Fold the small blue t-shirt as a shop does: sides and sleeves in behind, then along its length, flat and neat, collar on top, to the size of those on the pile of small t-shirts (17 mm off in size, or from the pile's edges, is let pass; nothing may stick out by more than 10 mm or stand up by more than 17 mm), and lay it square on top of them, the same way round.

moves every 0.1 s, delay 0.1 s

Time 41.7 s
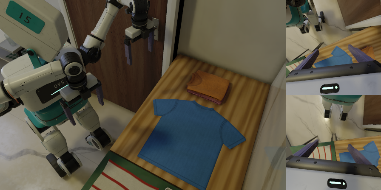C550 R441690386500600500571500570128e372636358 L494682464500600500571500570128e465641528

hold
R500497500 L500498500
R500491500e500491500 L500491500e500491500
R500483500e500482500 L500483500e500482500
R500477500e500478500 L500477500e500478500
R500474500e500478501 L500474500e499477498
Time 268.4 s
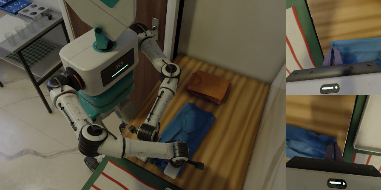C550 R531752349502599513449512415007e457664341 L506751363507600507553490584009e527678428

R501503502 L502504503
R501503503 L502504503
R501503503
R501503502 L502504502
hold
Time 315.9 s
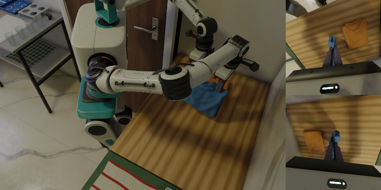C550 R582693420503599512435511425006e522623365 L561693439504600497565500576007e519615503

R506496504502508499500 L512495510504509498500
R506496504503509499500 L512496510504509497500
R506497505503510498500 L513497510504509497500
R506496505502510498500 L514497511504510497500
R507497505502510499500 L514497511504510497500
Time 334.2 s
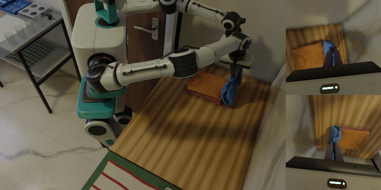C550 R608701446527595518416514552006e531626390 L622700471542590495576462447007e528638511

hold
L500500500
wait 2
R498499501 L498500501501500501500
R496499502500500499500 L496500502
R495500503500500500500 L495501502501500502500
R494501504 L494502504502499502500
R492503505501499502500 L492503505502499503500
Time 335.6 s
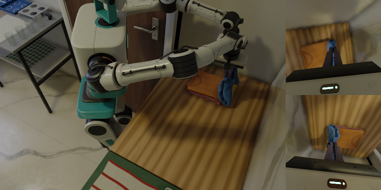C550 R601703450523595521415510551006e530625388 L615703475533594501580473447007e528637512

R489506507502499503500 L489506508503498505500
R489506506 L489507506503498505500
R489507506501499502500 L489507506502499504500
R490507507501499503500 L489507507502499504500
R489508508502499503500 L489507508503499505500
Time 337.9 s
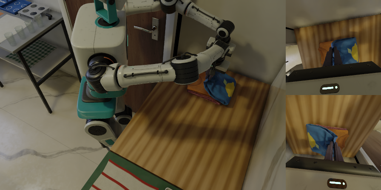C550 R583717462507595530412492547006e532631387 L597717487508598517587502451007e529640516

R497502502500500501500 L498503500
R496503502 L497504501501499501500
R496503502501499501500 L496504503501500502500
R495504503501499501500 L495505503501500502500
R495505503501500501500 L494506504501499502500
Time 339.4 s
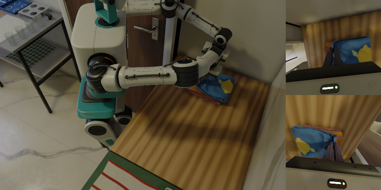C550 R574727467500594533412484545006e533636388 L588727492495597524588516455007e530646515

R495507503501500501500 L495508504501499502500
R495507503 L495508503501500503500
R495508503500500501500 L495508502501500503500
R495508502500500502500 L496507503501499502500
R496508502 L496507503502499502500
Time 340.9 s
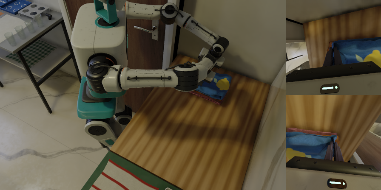C550 R568739471495593536412479543006e535643390 L583738496486595529587526459007e530654513

L498506501500500501500
hold
R500502500 L499505501
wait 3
R500501500500500501510 L499504501500500501509
R500500500500500501512 L499503501500500501511
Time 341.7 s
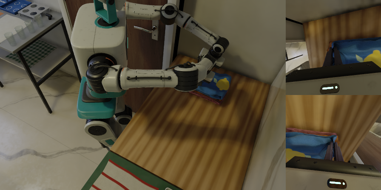C550 R568739471495593536412479543006e535644390 L582739496485595529587526459007e530654512

R500500500 L499502501
R500499500500500500518 L498501501501500500516
R499499501 L498501501501500500500
R498498501500500500508 L498501502501500501508
R496498502501500501500 L497501502501500502500
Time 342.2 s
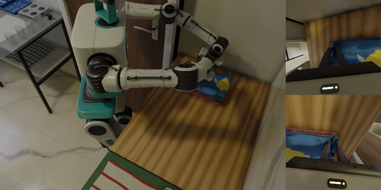C550 R567739472494593536412478543024e535643390 L582738496485594529587527459024e530653513

R496499502501500501508 L496501502501500502509
R496499503501500502500 L495500502501500502500
R496499503501500502508 L496501502501500502508
R495500503 L495501503501500503500
R495499502501500501506 L495501503501500502507
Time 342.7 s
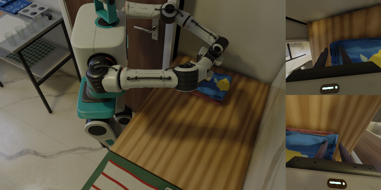C550 R565737473492593537413476543048e535643390 L579737497482593531586531459047e530653513

R496499502501500502500 L494500503501500502500
R496499502 L495501502501500503500
R497500502500500501500 L497501501
L497501501501500502500
hold
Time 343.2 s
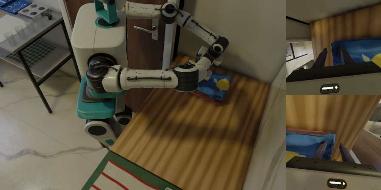C550 R563737474490592538413473542054e535643389 L578736498479592532585534460054e530653514

R500500500500500500503 L498501500501500501503
hold
hold
L499502501
L499502501500500501503
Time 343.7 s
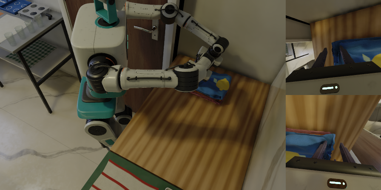C550 R563737474490592538413473542057e535643390 L577736499478592533585535460054e530653513

hold
hold
R501499500500500500496 L500501500500500500496
R501498500500500500493 L500499499500500500493
R502495499 L501496499
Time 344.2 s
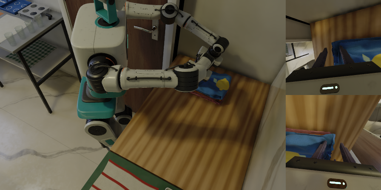C550 R563737474490592538413473542057e535643389 L577736499478592533585535460053e530654513

R502493499500499500500 L502494499
R502491498500498500500 L502492498
R503490498500497499495 L502490498499500499495
R503489499500497499500 L502489498
R502488499499497499500 L502488499499500499500
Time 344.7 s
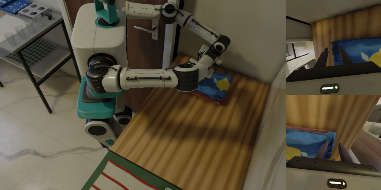C550 R564733473490592538412474540045e534641389 L578733498478592533585534460045e530652513

R503486499499496498500 L502487499499500498500
R502485499499495498500 L502486499
R502484499499494498500 L501485498499500498500e500485503
R502485498499494498500 L501485498499500498500
R502488499499495498500 L501488500
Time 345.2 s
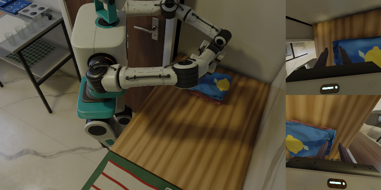C550 R565725472490593535408478533045e534637389 L579725497482593531586531459045e530646515

R501491500499496499500 L500492500499500499500
R501495500 L500495500
R500498500 L500498500
hold
hold
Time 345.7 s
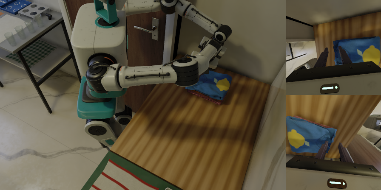C550 R566721472489594534406480527045e533636389 L579721497483594530587528459045e529642517

B499500500
B490500500
B476500500
B462500500
B455500500
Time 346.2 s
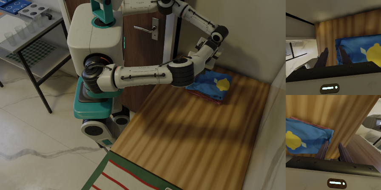C550 R562721472489594534406479527045e529636389 L575722497483594530586529459045e525642517

R499499500500500499500 B458500500
B470500500
B486500500
hold
R502502500
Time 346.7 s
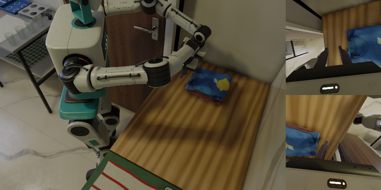C550 R542720471490594534406480527045e510635388 L556721496484594530587528459045e506642516

hold
hold
hold
hold
hold
Le499495497
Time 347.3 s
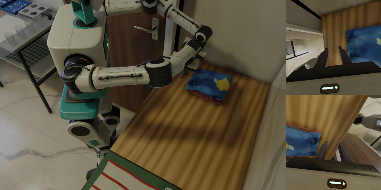C550 R543721471490594534406480527045e511635388 L557721496483594530587529459045e507642516

Le499492494
Le498489492
Le497488491
Le497489490
Le497491490
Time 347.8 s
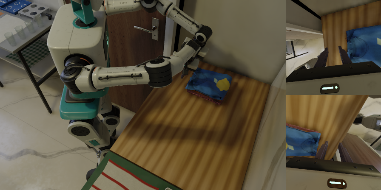C550 R543721471490594534406480527045e511635388 L557721496483594530587529459045e506638513

hold
hold
hold
R503500499499500499496 L503500501500500499496
R506500499499500498494 L506500501499501498494
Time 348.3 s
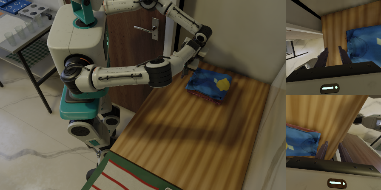C550 R543721471490594534406480527045e511635388 L557721496483594530587528459045e505635510

R508501499499500497500 L509501501498502498500
R511502498498501497500 L512501501497503497500e502504507
R514502497497501496497 L515502501497503496497e501506510
R515503497496501495494 L517503502496504495494e502506510
R516503497496501494500 L518504502496504495500e501507511
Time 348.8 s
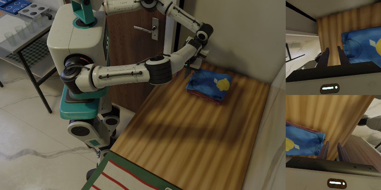C550 R549721470496595530405487529033e511635390 L563722496490596526586521454033e506637513

R516503498497500495500 L517503502496504495500e502507510
R515504497497500495500 L516504502496503495500e501506510
R514505497497501495495 L516505501497503495495e500509510
R513504498497501495500 L515505501497503495500e501507508
R513505498497501495500 L514505502496503496500
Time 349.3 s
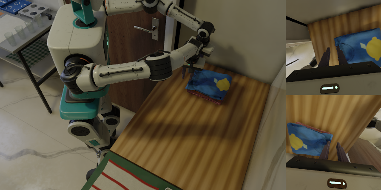C550 R557724468506597524405498531028e511634395 L572724497501598519584510447028e507642518

R512506498498501496500 L513505501496503496500
R511506498498500496500 L512506501497503496500
R510506498498500496500 L511506501497503496500
R509507499498501496497 L511506501497502497497
R509508499498501497500 L510507501497502497500
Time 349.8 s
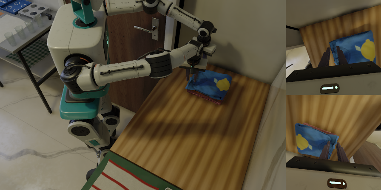C550 R563726467513597520405506531028e511635398 L578727498508599513582501442028e507644521

R509508499498500497500 L509508501497502497500
R508507499498500497500 L508507501497502497500
R506507500498501497500 L506507501497502498500
R505507500 L505507500497502499500
R504506500 L504506500498501499500
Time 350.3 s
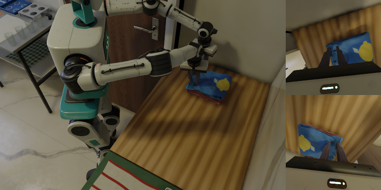C550 R568731467519597515406513532025e511637402 L583731498513599507579494439025e507648523

R503504499500500499500 L503505500498501499500
R501503500 L502503500
R500501500499500499500
R500501500
L500500500
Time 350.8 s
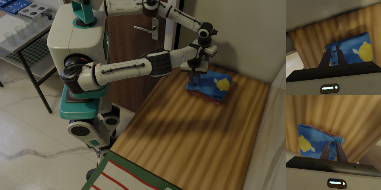C550 R569733467520597515406515532025e512638403 L584733498514599504578492438025e507650524

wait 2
R500501500 L500501500
R501502500 L500503499
R502504500 L501504499500500499500
R502505500 L501505499
R501506500 L501506499
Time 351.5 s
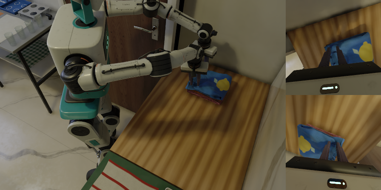C550 R569734467520597515406514532025e512639403 L585734498514599504578491438025e507650523

R501507499 L500506498
R501507499501501500500 L500506499
R501507500 L500507499
R501507500500500500500 L501507499
R501507500 L501507499
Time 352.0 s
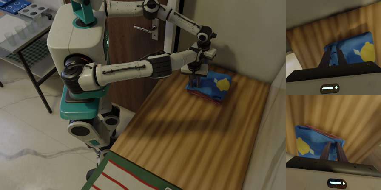C550 R570738467520597515407514533025e512641404 L585738498515599504578491438025e507652523

R501506500 L500505500
R500504500 L500504500
R500502500 L500503501
hold
hold
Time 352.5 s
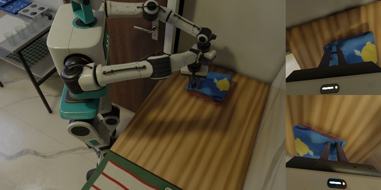C550 R570740467520597515407514533025e512643404 L585740497515599504578491438025e507654521

hold
R500502500500500500495 L500501500500499500495
hold
R501501499 L501501500
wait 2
L500501500
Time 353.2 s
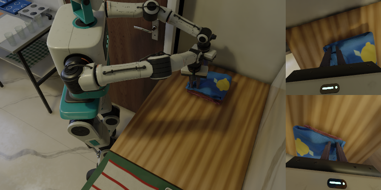C550 R570740466520597515407514533020e512643404 L585740497515599504579491439020e507654521

hold
R501501500
R501501500500500500496 L501501499500500500496
R501501500
L501501499
R501501500
hold
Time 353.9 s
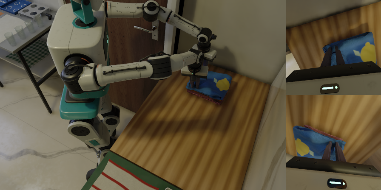C550 R570740466520597515407514533016e512643404 L585740497515599504579491439016e507655521

hold
hold
R502501500 L501501499
R502501499500500500496 L501501499500500500496
R502500499 L501501499
R502500499500500500492 L502501499500500500492
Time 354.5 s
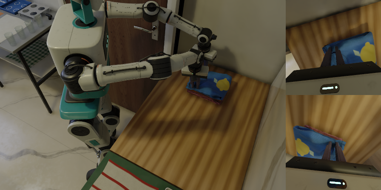C550 R571740466520597515406514532016e512644404 L586740497515599504579491439014e507655520

R503501499500500500492 L502501499500500500494
L502501499
R502500500500500500495 L502501499
L502501499
R501501500
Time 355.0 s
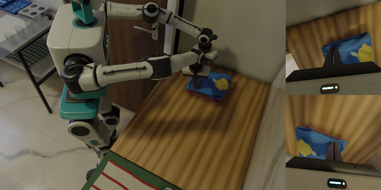C550 R572740466520597515406514532002e512644404 L586739496515599504579491439005e507656518

hold
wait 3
R501499500
R501497500
R500495500
R500494500500500500512
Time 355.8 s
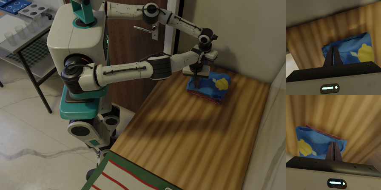C550 R572739466520597515406514532002e512644404 L587739496515599504579491439005e507656518

R500493501500499500500
R499494502500499500520
R498494502500499501500
R498495503500499501515
R499495503
